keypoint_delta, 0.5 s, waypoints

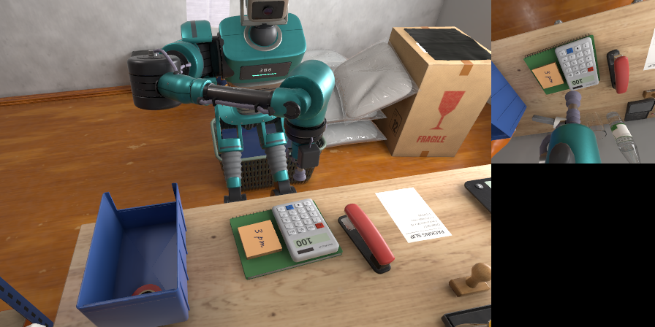R 96 409 412, 2 100 -6, 98 -1 20, 40. Camera 574, -1 67 74, 100 2 0

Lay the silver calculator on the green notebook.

R499500500500500502500500502
